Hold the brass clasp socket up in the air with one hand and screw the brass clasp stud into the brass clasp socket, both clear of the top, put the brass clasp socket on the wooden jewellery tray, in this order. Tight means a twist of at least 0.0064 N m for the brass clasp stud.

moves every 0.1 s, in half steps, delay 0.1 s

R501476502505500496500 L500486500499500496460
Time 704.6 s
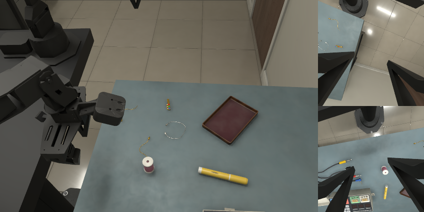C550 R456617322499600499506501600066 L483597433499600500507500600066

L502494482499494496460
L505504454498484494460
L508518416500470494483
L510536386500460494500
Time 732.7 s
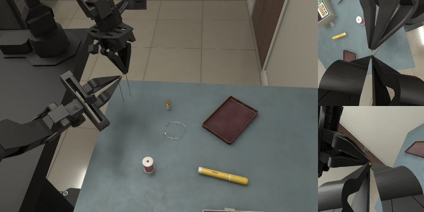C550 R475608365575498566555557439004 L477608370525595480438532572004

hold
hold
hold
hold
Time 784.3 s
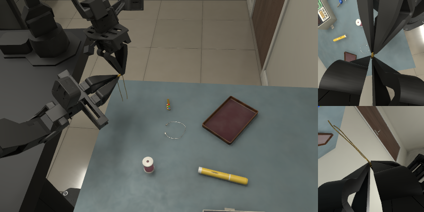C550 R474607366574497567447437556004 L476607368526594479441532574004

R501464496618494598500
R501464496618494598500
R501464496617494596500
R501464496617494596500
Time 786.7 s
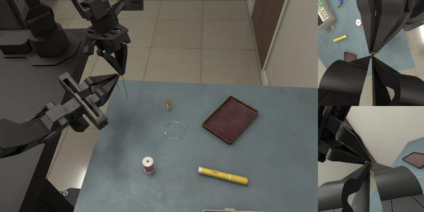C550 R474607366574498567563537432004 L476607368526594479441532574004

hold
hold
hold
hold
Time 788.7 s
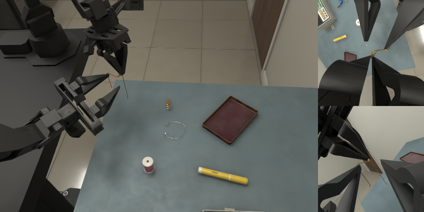C550 R471608362575498567563533430040 L476607368526594479440533573004

R464436422497500480500 L605514490485480488500
R478442431498500482500 L626518491485476486500
R489442451 L637520492484474485500
L642522492482474485500
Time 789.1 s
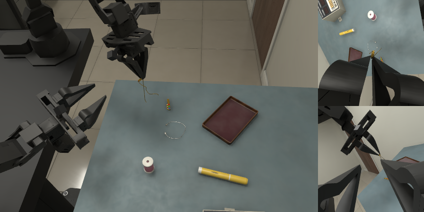C550 R465606352574497567566523429040 L490611367532592476435540565004

L643524490482474485500
L643524490482474485500
L640524488481472483500
L636528490483476487500
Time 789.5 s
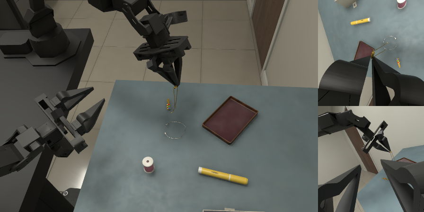C550 R465606350574496567566522428040 L511617365541587474429548552004

L630536494486482490500
L620548504
L609564514
L598576525
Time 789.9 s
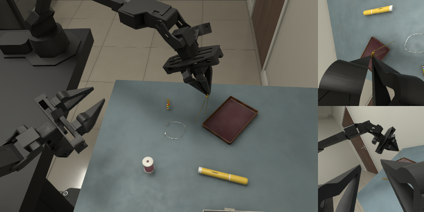C550 R465606350574496567566522428040 L530625364547584473427554542004

L585584531496498495500
L572588534
L556584531
L545570526
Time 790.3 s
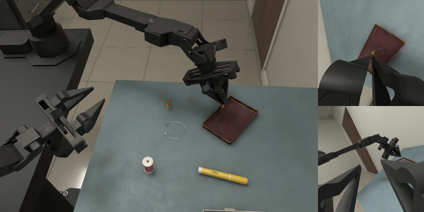C550 R465606350574496567566522428040 L542642369547584473427554542004

L536548519
L530528513
L523514505
L517504500
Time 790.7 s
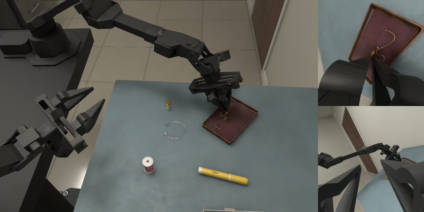C550 R465606350574496567566522428040 L546653373547584473427554541004

L511500496
L511496496
L509496495
L507498495
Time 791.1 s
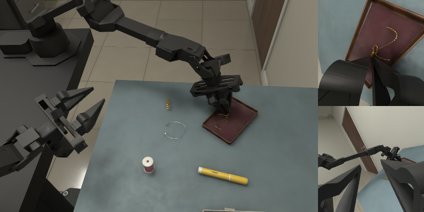C550 R465606350574496567566522428040 L547656373547584473427555541004

hold
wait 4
L505490496
L505496496
hold
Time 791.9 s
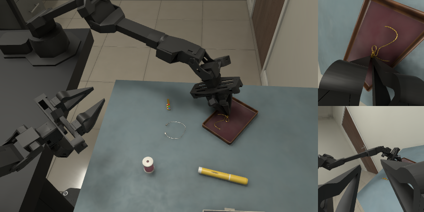C550 R465606350574496567566522428040 L547658372548583473427555541004

hold
hold
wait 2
L502494499499502498510
L502492499499502498506
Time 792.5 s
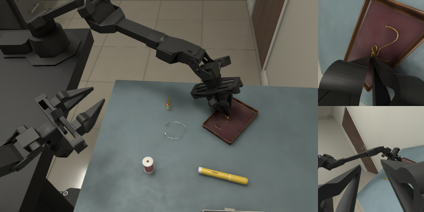C550 R465606350574496567566522428040 L548658372548583473428556541004

hold
L500484500
L509430497496498495500
L515372495494498489500
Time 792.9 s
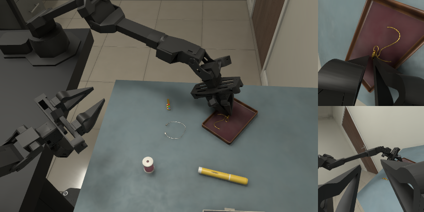C550 R465606350574496567566522428040 L548657372549583472428556541009

L515332495493498486500
L510306499492500484540
L494294506
L474302518
